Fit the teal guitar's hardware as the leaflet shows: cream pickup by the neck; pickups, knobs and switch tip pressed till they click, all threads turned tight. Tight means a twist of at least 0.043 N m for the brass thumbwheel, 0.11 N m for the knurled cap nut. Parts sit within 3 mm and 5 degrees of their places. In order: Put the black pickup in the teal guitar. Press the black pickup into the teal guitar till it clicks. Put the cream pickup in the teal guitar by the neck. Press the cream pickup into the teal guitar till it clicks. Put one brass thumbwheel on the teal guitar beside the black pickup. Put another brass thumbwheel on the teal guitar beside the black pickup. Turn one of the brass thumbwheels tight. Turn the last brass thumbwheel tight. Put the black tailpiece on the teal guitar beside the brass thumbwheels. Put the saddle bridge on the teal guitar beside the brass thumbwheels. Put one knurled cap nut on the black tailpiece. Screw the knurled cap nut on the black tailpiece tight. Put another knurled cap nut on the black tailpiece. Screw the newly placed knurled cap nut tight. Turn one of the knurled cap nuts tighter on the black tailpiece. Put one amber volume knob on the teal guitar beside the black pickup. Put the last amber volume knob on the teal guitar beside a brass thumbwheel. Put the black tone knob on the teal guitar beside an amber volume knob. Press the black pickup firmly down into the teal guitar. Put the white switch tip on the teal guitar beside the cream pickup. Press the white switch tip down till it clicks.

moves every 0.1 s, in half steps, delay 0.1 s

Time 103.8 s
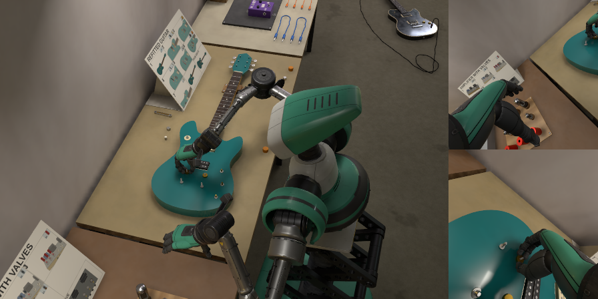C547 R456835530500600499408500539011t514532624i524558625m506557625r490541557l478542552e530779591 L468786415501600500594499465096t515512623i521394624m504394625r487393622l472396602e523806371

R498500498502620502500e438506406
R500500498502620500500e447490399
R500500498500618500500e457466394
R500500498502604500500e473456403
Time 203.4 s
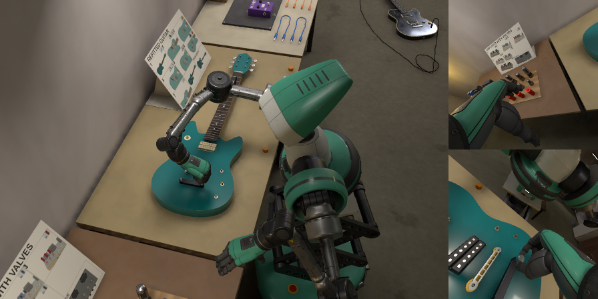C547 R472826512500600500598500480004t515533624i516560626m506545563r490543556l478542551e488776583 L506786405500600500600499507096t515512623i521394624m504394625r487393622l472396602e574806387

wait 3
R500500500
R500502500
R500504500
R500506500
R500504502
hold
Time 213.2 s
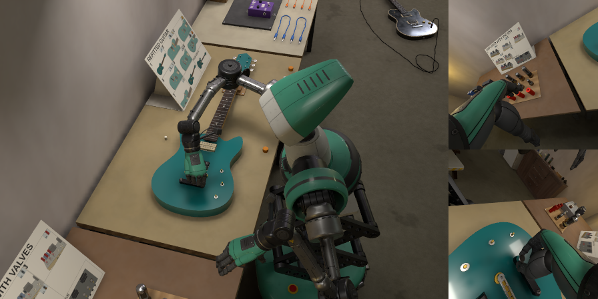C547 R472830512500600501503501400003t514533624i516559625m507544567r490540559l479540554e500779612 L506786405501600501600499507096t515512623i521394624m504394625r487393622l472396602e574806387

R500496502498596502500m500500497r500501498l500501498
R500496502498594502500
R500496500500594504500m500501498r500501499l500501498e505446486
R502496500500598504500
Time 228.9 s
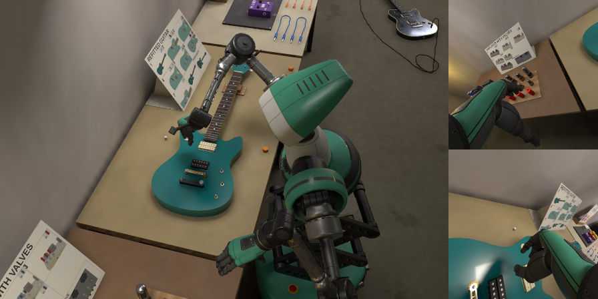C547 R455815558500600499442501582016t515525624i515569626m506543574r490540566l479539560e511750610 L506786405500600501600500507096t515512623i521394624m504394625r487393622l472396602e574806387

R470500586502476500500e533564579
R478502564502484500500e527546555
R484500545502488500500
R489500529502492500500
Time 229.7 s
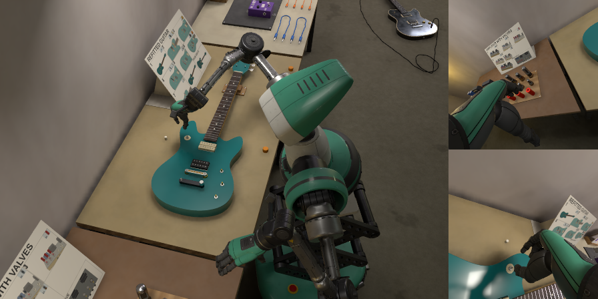C547 R450815574500600500430500572016t515525624i515569626m506543574r490540566l479539560e519760624 L506786405501600500600499507096t515512623i521394624m504394625r487393622l472396602e574806387

hold
B498501495
B494502485
R502498500 B488504471
B483505458
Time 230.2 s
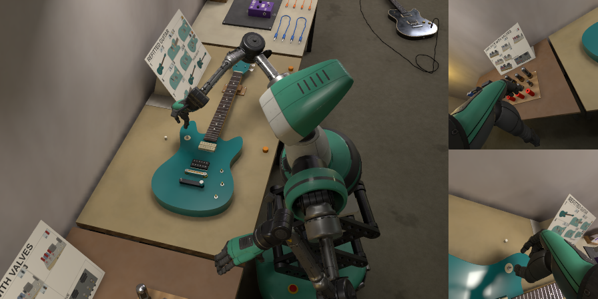C547 R451815576500600500431500573016t515525624i515569626m506543574r490540566l479539560e522760625 L504786406501600500600499506096t515512623i521394624m504394625r487393622l472396602e573806387

B478507445
B474509435
B471510427
B469511422
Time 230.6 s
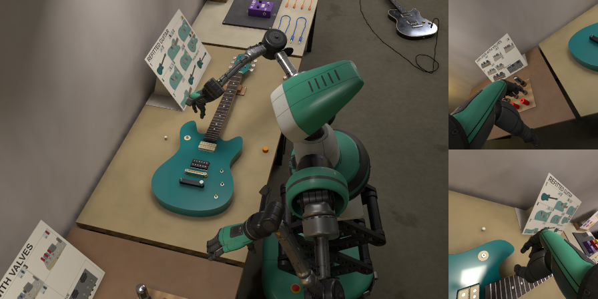C547 R470815592500600500442500582016t515525624i515569626m506543574r490540566l479539560e546760630 L498786416501600500600499492096t515512623i521394624m504394625r487393622l472396602e563806388

B467512419
B467512418
B468511420
B470511424
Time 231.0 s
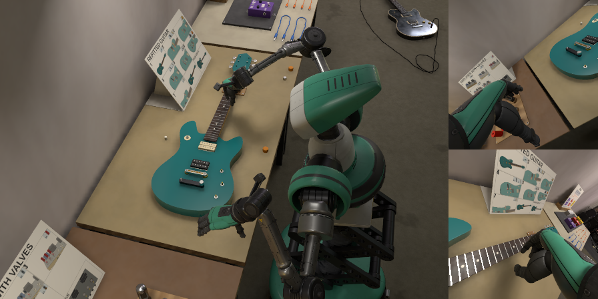C547 R507815612500600500464500593016t515525624i515569626m506543574r490540566l479539560e595760630 L491786435501600500594500467096t515512623i521394624m504394625r487393622l472396602e545806393

B472510431
B476508440
B480506451
B485505464
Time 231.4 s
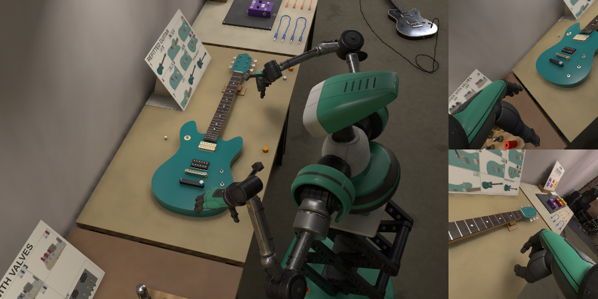C547 R534815621500600500481500598016t515525624i515569626m506543574r490540566l479539560e620760625 L489786448501600500588499452096t515512623i521394624m504394625r487393622l472396602e536806397

B491503478
hold
hold
hold
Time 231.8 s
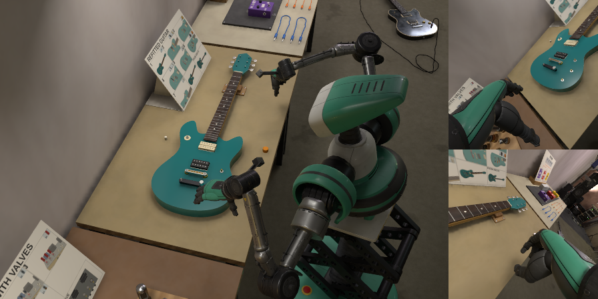C547 R546815623500600500488500599016t515525624i515569626m506543574r490540566l479539560e632760621 L489786454501600500584500446096t515512623i521394624m504394625r487393622l472396602e532806399

hold
hold
R508500521500494500500t500499500i500501500e518518506
R514500545500486500500e537538511
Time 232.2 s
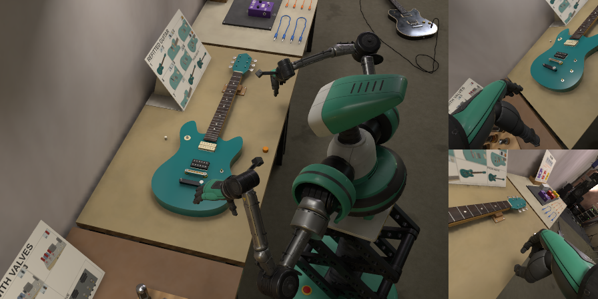C547 R546815623500600500488500599016t515525624i515569626m506543574r490540566l479539560e632760621 L489786454501600500584500446096t515512623i521394624m504394625r487393622l472396602e532806399

R525502577498480500500
R531498597500474500500
R538500612500470500500
R538500618500466500500
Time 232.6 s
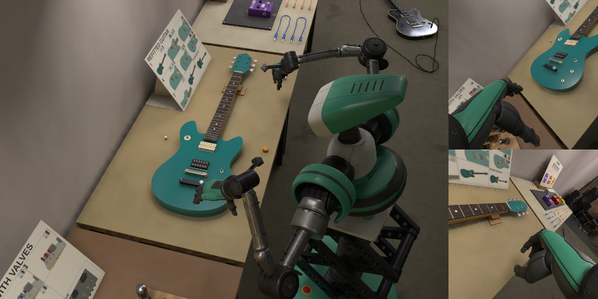C547 R551815639500600500472500596018t515524624i516570626m506543574r490540566l479539560e645771623 L489786454501600500584499446096t515512623i521394624m504394625r487393622l472396602e533806399

R537500620500466500500
R537502622500466500500
R539502622500466500500
R540506618500466500500
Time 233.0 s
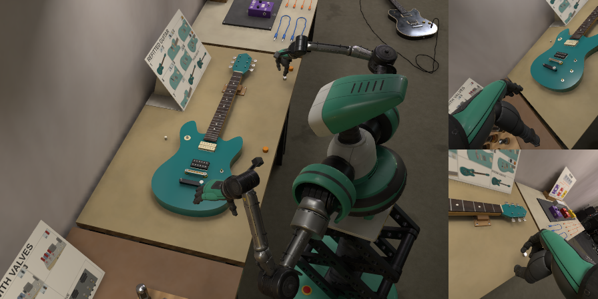C547 R558815663500600499450501587018t515524624i516570626m506543574r490540566l479539560e653778621 L489786454501600500584500446096t515512623i521394624m504394625r487393622l472396602e533806399

R535528608502468500500
R530556593502472500500
R519576560502482500500
R509582529
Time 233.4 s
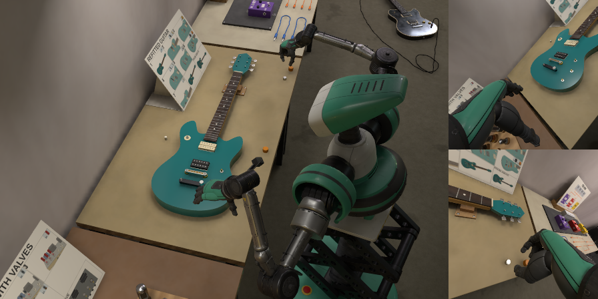C547 R565821682500600500435501576018t515524624i516570626m506543574r490540566l479539560e653780622 L489786454501600500584500446096t515512623i521394624m504394625r487393622l472396602e533806399

R501568506
R500546500
R498522498
R500510498
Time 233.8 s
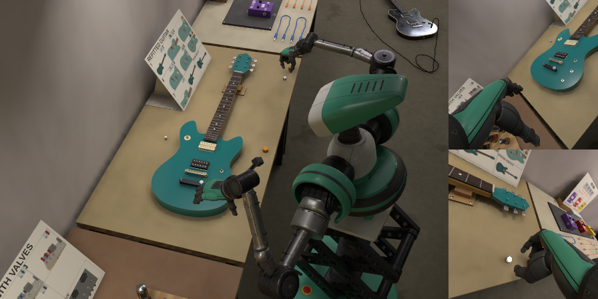C547 R566834686500600500433500574018t515524624i516570626m506543574r490540566l479539560e653782622 L489786454501600500584500446096t515512623i521394624m504394625r487393622l472396602e533806399

R500504498
hold
hold
hold
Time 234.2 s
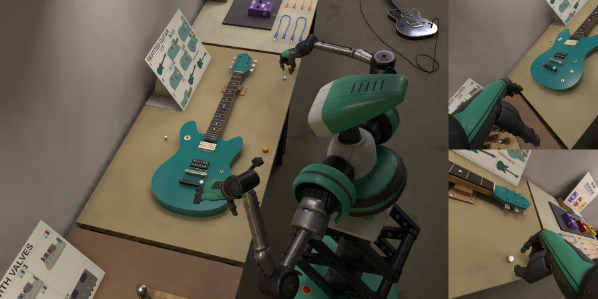C547 R566836686500600500433500574018t515524624i516570626m506543574r490540566l479539560e653783622 L489786454501600500584499446096t515512623i521394624m504394625r487393622l472396602e533806399

R494506497
R490514495
R489526493
R493534493
R494538495
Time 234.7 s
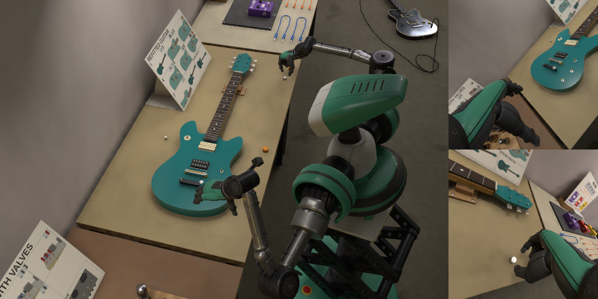C547 R564838685500600500433500574018t515524624i516570626m506543574r490540566l479539560e652783622 L489786454501600500584499446096t515512623i521394624m504394625r487393622l472396602e533806399

R498536498500498500500
R500526500
R502518500
R500508500
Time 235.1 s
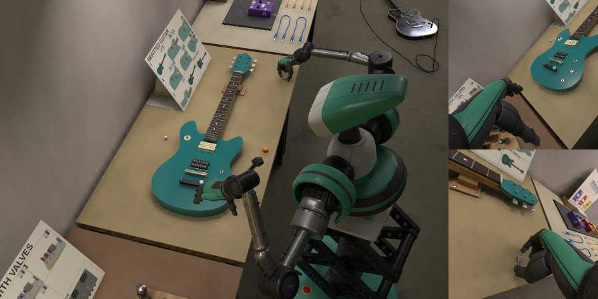C547 R564845684500600500432500573018t515524624i516570626m506543574r490540566l479539560e651784623 L489786454501600500584499446096t515512623i521394624m504394625r487393622l472396602e533806399

hold
R500508500i499500500
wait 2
Ri500501500
hold
R502504500t501501500
R502498500
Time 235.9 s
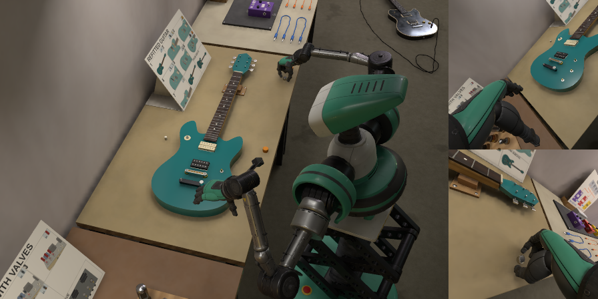C547 R563845684500600500432499573018t515524624i515569625m506543574r490540566l479539560e651784623 L489786454501600500584500446096t515512623i521394624m504394625r487393622l472396602e533806399

R502496500t500505500i500495500
Rt500505500i500495500
Rt500505500i500495500
Rt500504500i500495500
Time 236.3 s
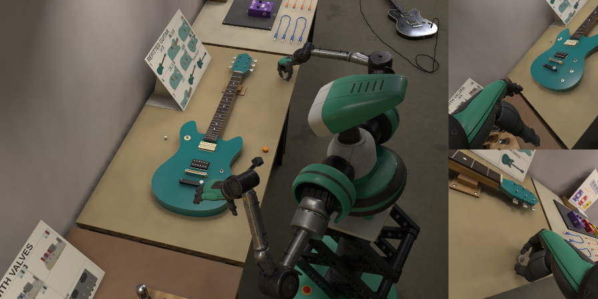C547 R563845684500600500432500573011t515528624i515565625m506543574r490540566l479539560e651784623 L489786454501600500584499446096t515512623i521394624m504394625r487393622l472396602e533806399

Rt500504500i501495500
Rt500504500i501494500
Rt500504500i500496500
Rt500503499i500496499
Rt500508497i501492497m500500497r500500497l500500498
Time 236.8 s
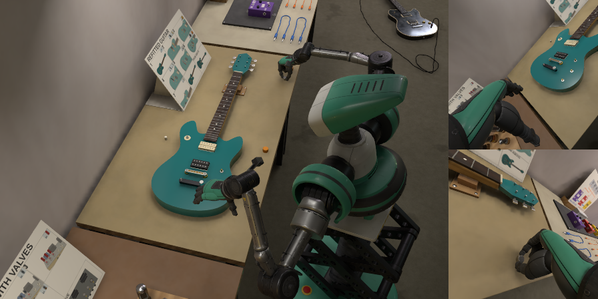C547 R563845684500600500432500573005t515532625i515561626m506543574r490540566l479539560e651784623 L489786454501600500584500446096t515512623i521394624m504394625r487393622l472396602e533806399

Rt501508497i502491497l501500497
Rt501510497i502491497m500500497r500500497
Rm500500497r500500497l501501497
Ri501491497m500500497r500500497
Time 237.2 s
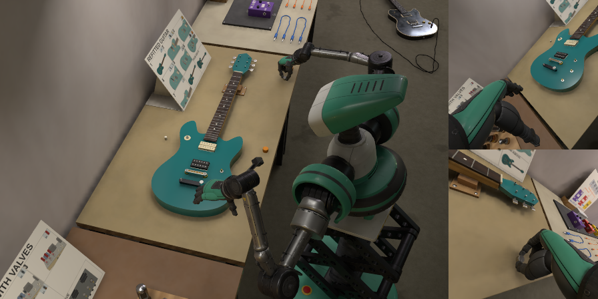C547 R563845684500600500432500573004t515533624i516559626m506543571r490540563l479539557e651784623 L489786454501600500584499446096t515512623i521394624m504394625r487393622l472396602e533806399

Rm500500497r500500497l500500498
Rm500500497r500500497l500500498
hold
Rm500500497r500501498l500501498
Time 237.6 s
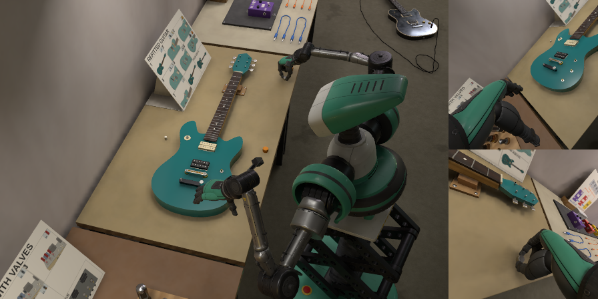C547 R563845684500600500432500573004t515533624i516559625m506544567r490540559l479540554e651784623 L489786454501600500584499446096t515512623i521394624m504394625r487393622l472396602e533806399

R502498500
hold
Rm500501498r500501498l500501499
hold
hold
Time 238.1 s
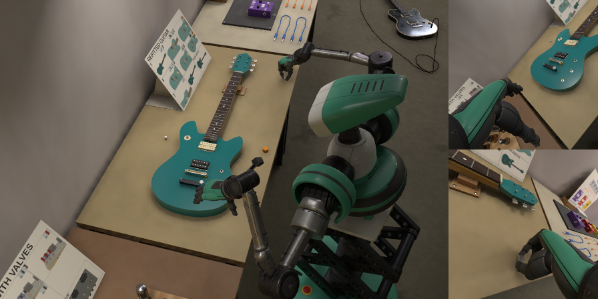C547 R564845684500600500432500573005t515533624i516559625m506545563r490541557l478541552e651784623 L489786454501600500584499446096t515512623i521394624m504394625r487393622l472396602e533806399

R500476500t502509498r499502499l500501499
R500450500
R500414500
R499394494500498500500
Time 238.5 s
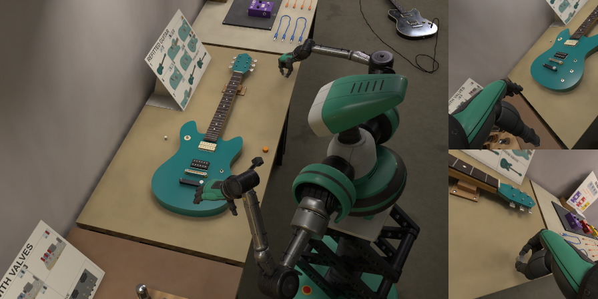C547 R564839684500600500432500573005t516533624i516559625m507545563r490543556l478542551e652784622 L489786454501600500584499446096t515512623i521394624m504394625r487393622l472396602e533806399

R486386475498482500500
R470396449498464500500
R453430419498442500500
R443464397498426498500e490488503
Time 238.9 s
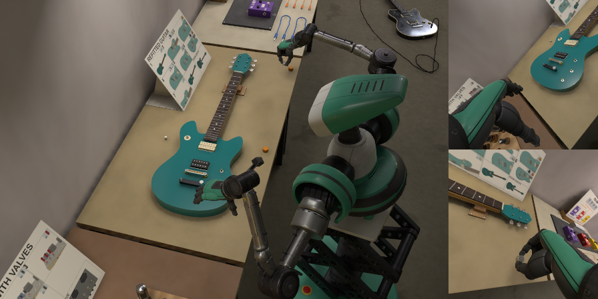C547 R560817678500600500421500561005t516533624i516559625m507545563r490543556l478542551e652781622 L489786454501600500584499446096t515512623i521394624m504394625r487393622l472396602e533806399

R436490384498416498500e482486504
R434498382498414500500e469484505 Le502498500
R436504384498416500500e459488510
R438504390498422500500e451488512
